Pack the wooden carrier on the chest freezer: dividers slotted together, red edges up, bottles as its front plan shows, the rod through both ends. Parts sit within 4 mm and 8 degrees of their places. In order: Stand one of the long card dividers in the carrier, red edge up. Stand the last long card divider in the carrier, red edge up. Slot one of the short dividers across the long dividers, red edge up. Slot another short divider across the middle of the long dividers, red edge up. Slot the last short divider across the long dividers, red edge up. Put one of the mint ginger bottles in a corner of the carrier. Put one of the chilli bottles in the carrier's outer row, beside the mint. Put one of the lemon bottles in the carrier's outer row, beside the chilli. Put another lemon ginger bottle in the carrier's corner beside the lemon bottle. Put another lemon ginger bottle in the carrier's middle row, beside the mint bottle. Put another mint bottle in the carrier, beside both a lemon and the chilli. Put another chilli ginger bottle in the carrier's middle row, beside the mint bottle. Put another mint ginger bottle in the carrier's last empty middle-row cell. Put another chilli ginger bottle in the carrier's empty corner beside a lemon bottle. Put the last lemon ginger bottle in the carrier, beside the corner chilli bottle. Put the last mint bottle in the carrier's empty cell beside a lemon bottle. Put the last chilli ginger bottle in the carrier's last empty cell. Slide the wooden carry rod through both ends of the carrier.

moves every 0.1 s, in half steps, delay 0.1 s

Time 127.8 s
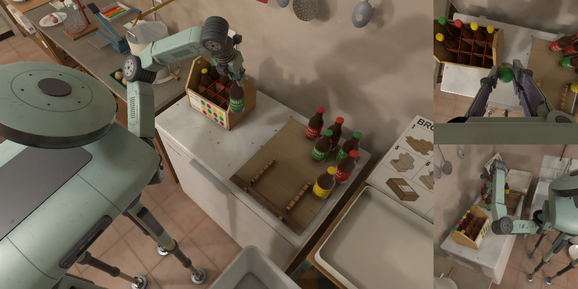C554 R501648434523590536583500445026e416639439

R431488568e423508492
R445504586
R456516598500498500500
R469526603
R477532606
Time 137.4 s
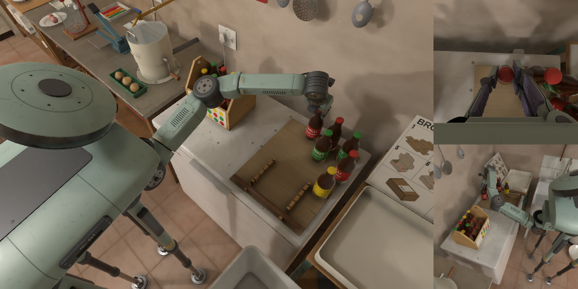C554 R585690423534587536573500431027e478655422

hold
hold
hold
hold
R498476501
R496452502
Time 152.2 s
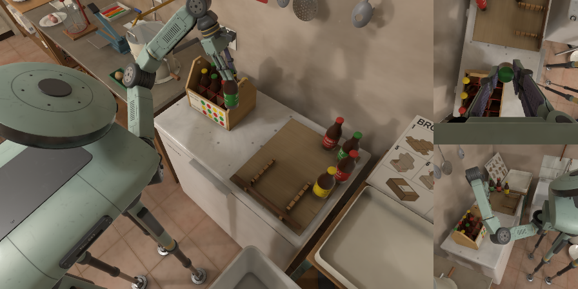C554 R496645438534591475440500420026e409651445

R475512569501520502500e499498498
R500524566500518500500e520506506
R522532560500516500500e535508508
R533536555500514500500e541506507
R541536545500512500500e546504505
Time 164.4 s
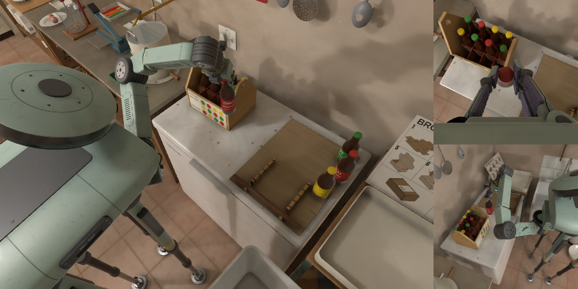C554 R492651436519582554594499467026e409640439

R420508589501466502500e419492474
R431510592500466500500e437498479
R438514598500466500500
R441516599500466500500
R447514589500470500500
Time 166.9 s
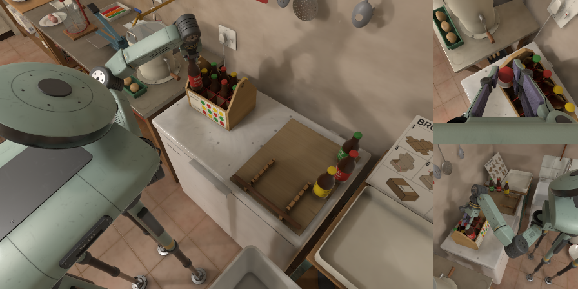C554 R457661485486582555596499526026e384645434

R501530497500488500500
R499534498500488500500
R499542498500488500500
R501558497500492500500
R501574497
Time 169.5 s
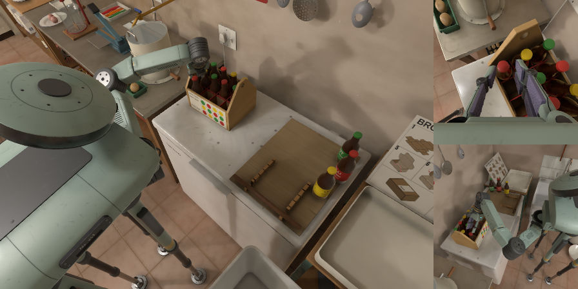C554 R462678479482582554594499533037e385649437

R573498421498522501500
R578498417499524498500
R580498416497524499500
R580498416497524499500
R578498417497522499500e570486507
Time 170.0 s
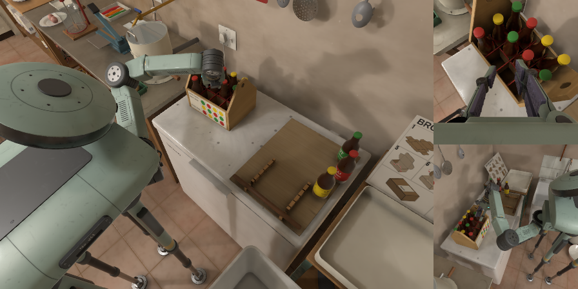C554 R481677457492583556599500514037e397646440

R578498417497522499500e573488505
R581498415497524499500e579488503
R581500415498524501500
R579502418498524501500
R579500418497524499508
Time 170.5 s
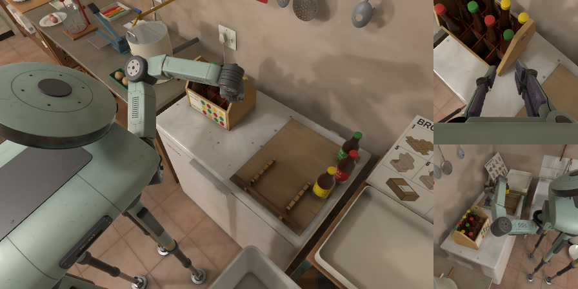C554 R502677435504583555600500493037e417641440

R581500418497524499500
R581498418497522499500
R580500416497524499500e586494477
R580500416497524499500e587500474
R579500418498524501500
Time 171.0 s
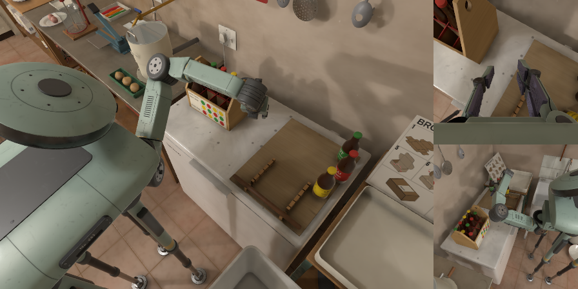C554 R523676413515584552596500472045e440637435

R582500417498524501500e591514468
R581500418497524499500e595530471
R581502415497524499500e588524463
R581500418497524499500e577508452
R580498416500524500500e572506446
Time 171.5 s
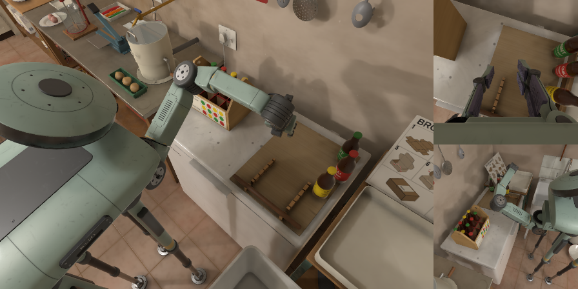C554 R544677390524585546588500452045e463641426

R579500418500524500500
R581502418497524499500
R579500418497524499500
R580500416497524499500
R578500421499522498500
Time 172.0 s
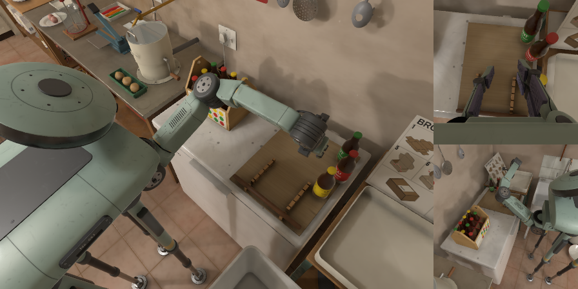C554 R565676368532586539576501435045e482643409

R569504430499520498500
R551510449500516500500
R531510472499510498500
R515506489
hold
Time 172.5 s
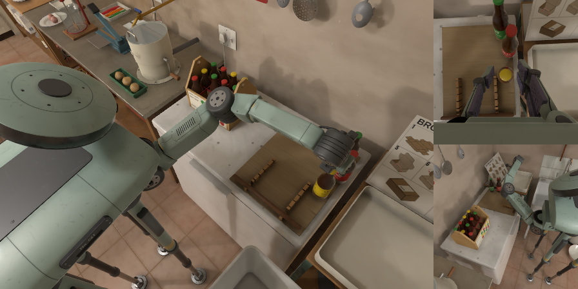C554 R578678354537587533566500425045e492646394

hold
hold
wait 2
R499500503
hold
hold
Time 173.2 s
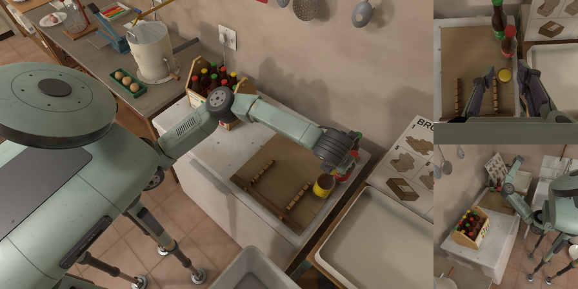C554 R579678354538586533566500425045e492646395

hold
R498516501
R497532499
R498542501501500502500
R499542498
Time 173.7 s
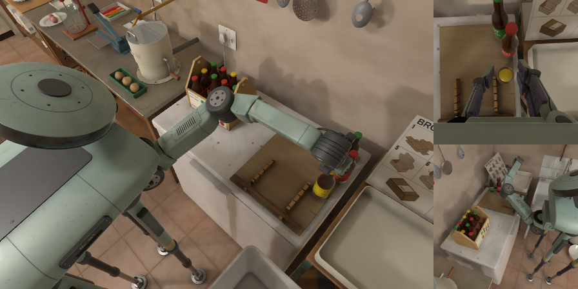C554 R578681354538586533566500425045e492647396

R499534498
R499528498
R500514500
hold
hold
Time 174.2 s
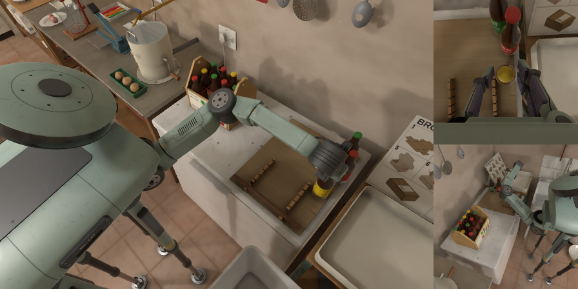C554 R578690354537587534566501425045e493650398

R500500500500500500460
R500500500500500500460
R500500500500500500460
R500500500500500500461
hold
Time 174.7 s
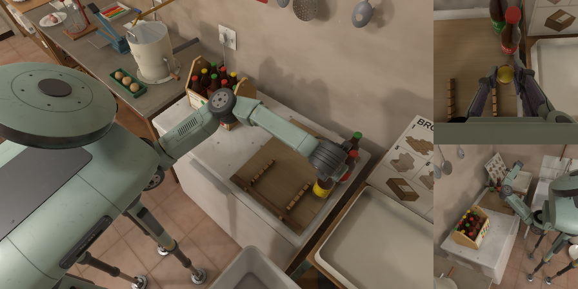C554 R578690354537587534566500425027e493650398

hold
hold
hold
hold
hold
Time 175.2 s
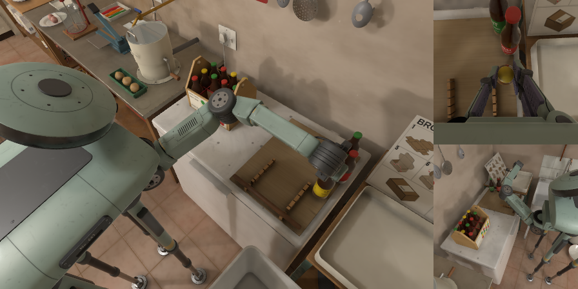C554 R578690354537587533566500425027e493650398

hold
hold
R498476501
R496454502
R486438509
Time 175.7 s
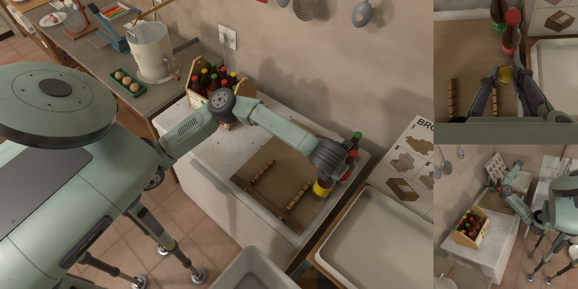C554 R578687355537587534566501425026e493650397

R474440519
R455454541
R436468557e451484565
R423476567
R417476572
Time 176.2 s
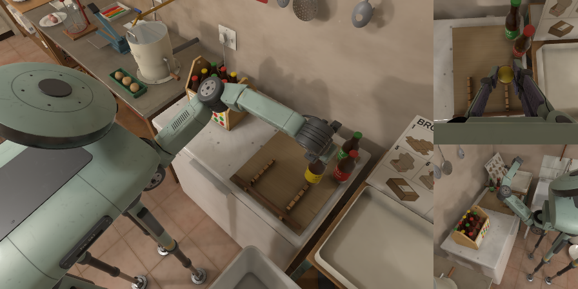C554 R567675364538586533566500425026e485643405

R413472574
R413470574
R415472573
R415476573e421506562
R416476575
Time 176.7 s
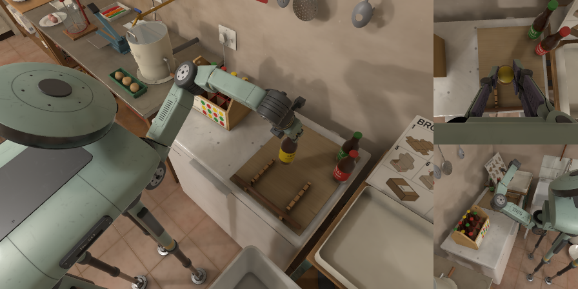C554 R545669383538586533566500425026e465640424

R414476576
R414476576
R415476573e413522546
R415476573e415528540
R414476576e398512528
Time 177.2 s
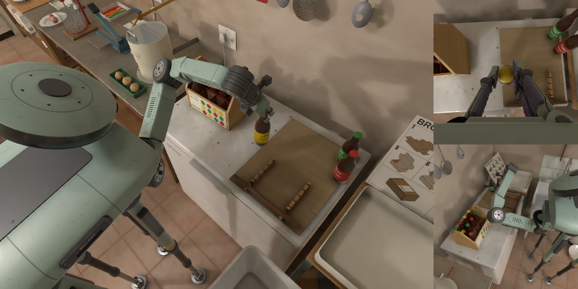C554 R523663402538586533566500425026e442644438

R414476576e385502519
R414474576e389508513
R415476573e386506503
R416476575e387508496
R415476578e385506486
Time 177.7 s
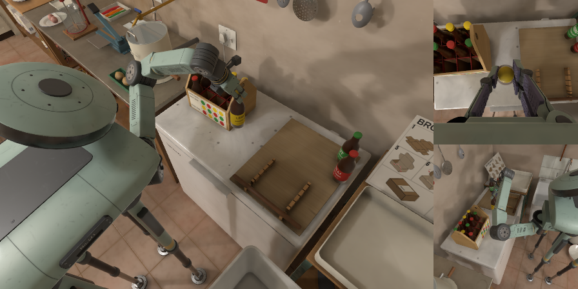C554 R501657422537587533566500425026e414648443

R420480578e397512483
R427486588500498500500e400510476
R435494593e421520482
R442502598e437530488
R451508598e443520483
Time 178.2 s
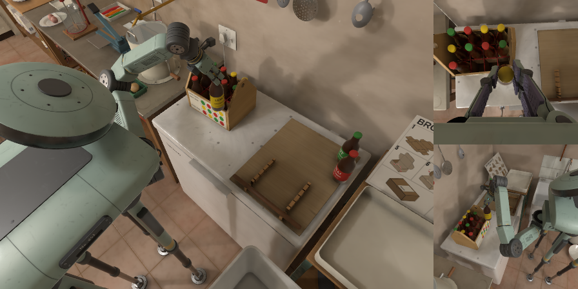C554 R482654445537587533567500425026e388651439

R460508588e454510482
R463506577
R468508568
R474510561
R476510553
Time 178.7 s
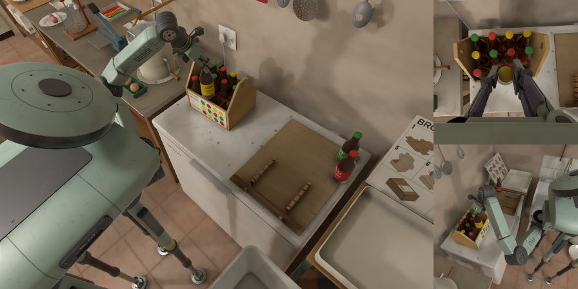C554 R472657467537587533567500425026e377657437

R479510545
R488506526
R495500509
hold
hold
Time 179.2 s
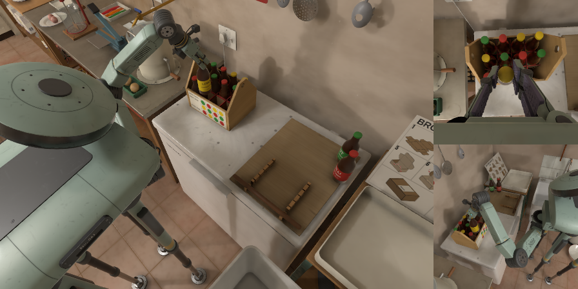C554 R469659475537587534567500426026e375660437

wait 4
R499496498
hold
hold
R499498498
R499500498
R500502500499500498500
R500510500
R500520500
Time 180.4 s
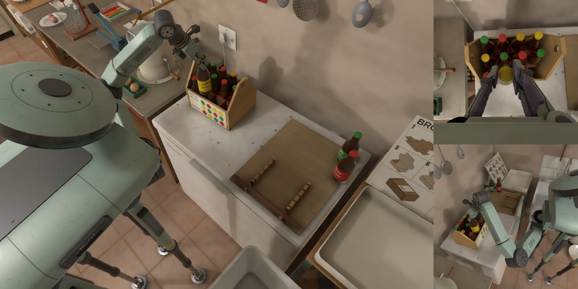C554 R469659474537587533567500426026e375660437

R500528500
R502530499
R499532498
R499536498
R497552499
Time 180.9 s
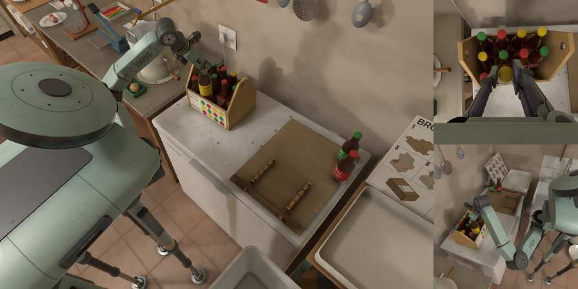C554 R469667474538586533567500426026e373665437

R500568500
R500574500
R499566498
R498554496498500501500e491538500
R499540498
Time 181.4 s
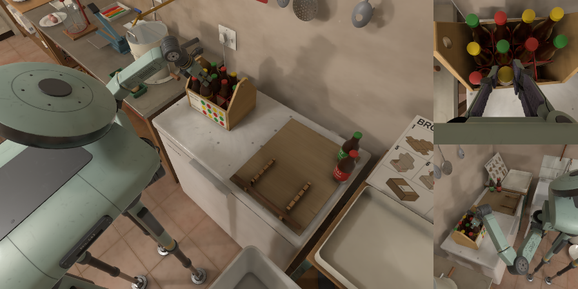C554 R469684474538586534567500426026e369675437

R500522500
hold
R499500498
hold
hold
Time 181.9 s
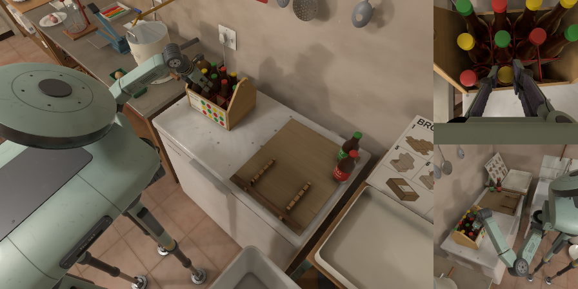C554 R469690474537587533567499426026e368680437

R500500500500500500511
hold
hold
hold
hold
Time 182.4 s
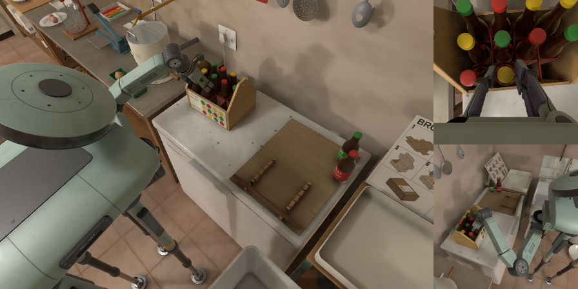C554 R469690474538587533567499426037e368680437

hold
R496486497
R492460493
R494444487
R507442486500502500500
R530452479500504500500
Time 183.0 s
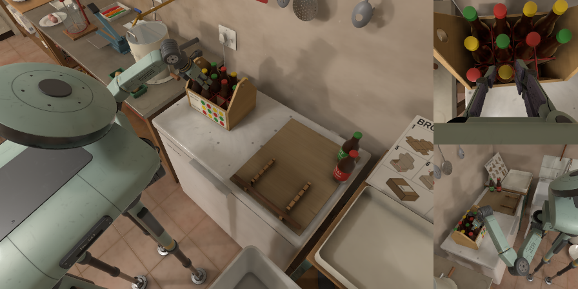C554 R468683473538587533567499426037e368676437

R557462466502506499500
R580468453503508496500
R592472447503510496500
R601472443503510496500
R601472443503510496500e582462523
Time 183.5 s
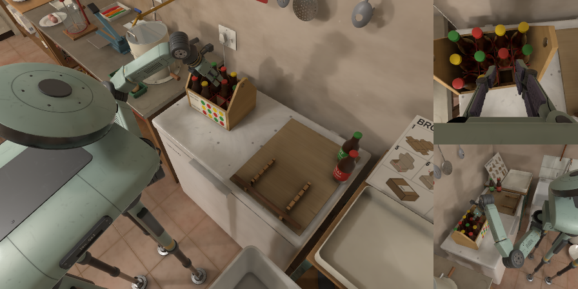C554 R483673463541586532562500422037e380665441

R601474441503512496500e585466520
R601480441503512496500e585468515
R602488440503512496500
R601496443502512495500
R603500442502512495500
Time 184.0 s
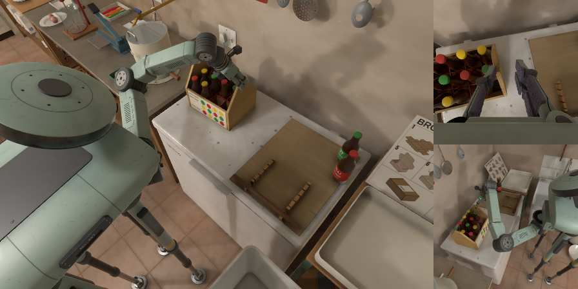C554 R510667448545584530554500416037e402655445

R601506441503510496500
R602508440503510496508e594492498
R602512440500512496500e607520502
R605512441500512496500e607524498
R603512442502510495500e600508486
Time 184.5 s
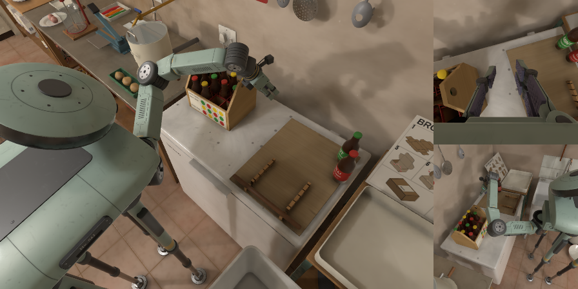C554 R537669432551582526546500411041e428653445

R602510440502510495500e593498476
R601510441503512496500e588498471
R601510443503512496500
R603510442502512495500
R601510441502512495500
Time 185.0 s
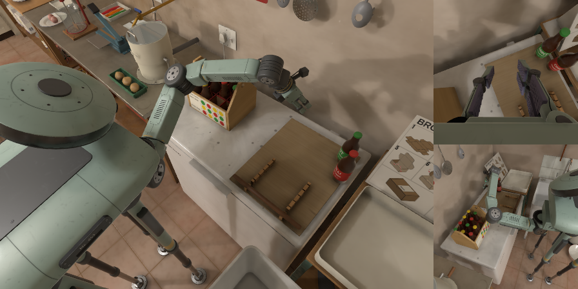C554 R564671416555581522537500407045e453653438

R601512441502512495500
R601512443502510495500
R603510442500510496500
R601510443500512496500
R598510445502512495500
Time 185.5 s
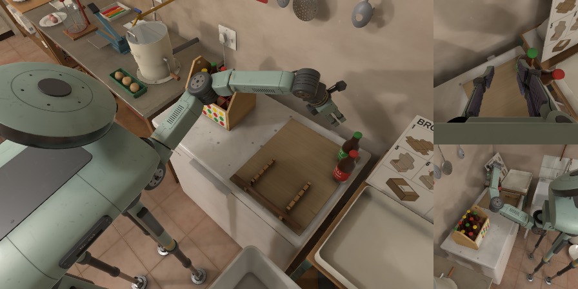C554 R591674400559579517527500404045e476654424

R588514452502510495500
R563518466502506495500
R538516482
R515510495501502497500
hold
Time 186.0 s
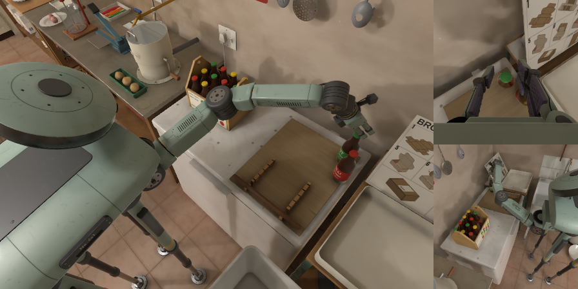C554 R610678389563577514520501402045e490658409

hold
hold
R501500502
R501502502
R498516501
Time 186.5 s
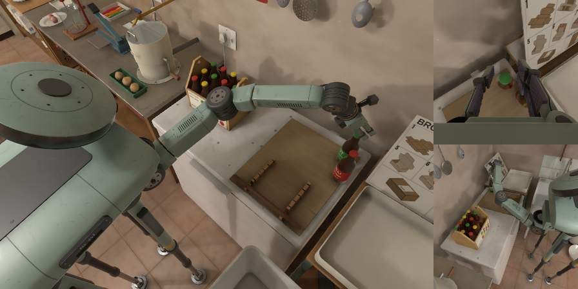C554 R611678389563576513520501402045e490658409

R498532501
R499542503
R501540502
R500534500
R497526499
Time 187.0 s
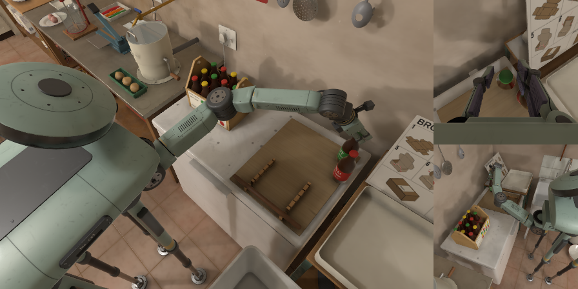C554 R610686389563576513520501402045e490661412

R498514501
R500504500
hold
R500500500498500501460
R500500500500500500460
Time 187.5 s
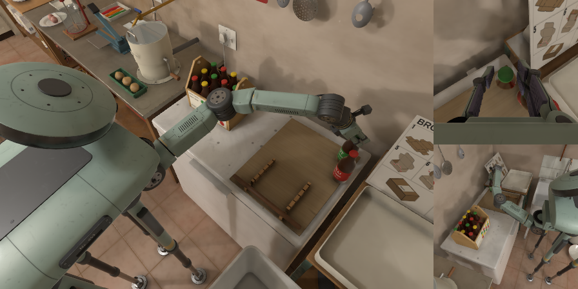C554 R610689389563576513520501402045e489663413

R500500500500500500460
R500500500500500500461
hold
hold
hold
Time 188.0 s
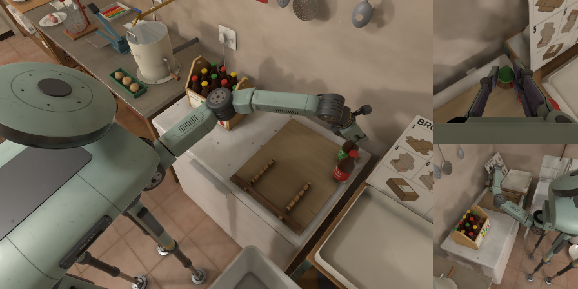C554 R610689389563577513520500402027e489663413

hold
hold
hold
hold
hold
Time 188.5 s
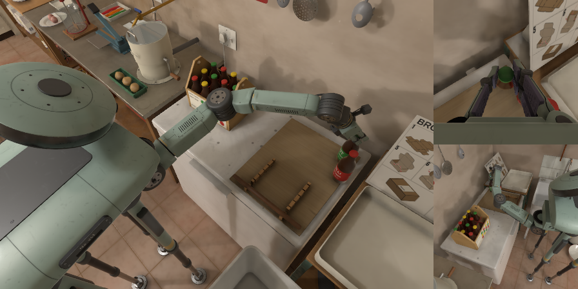C554 R610689389563577512520499402026e489663413

hold
R501502502
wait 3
R498478501
R496456502500500500500
R486436502
R469438508
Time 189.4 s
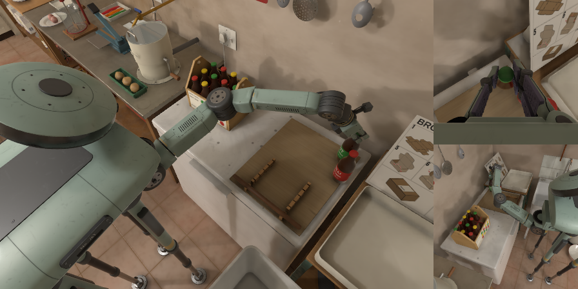C554 R610686390563577512520499402026e489661412

R445452519
R424462527500498500500e445486557
R408472535
R400472536500498500500
R397470540
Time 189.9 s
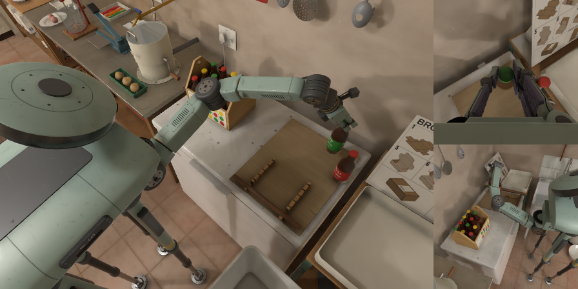C554 R595674395563577513521499402026e478656423

R396468538500498500500
R396468538
R398472537
R397472540500498500500
R394474539
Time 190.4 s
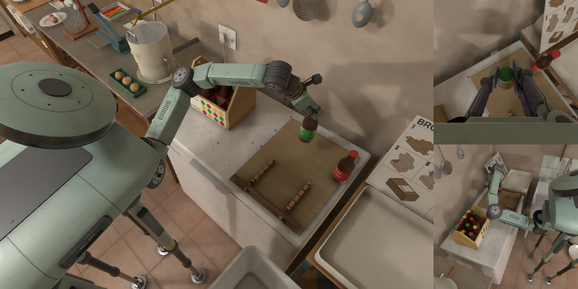C554 R568667405563576514522499402026e456653437

R396474538499498503500
R396472538499498503500e415510527
R397470540500498500500
R399472539500498500500
R395472541500498500500
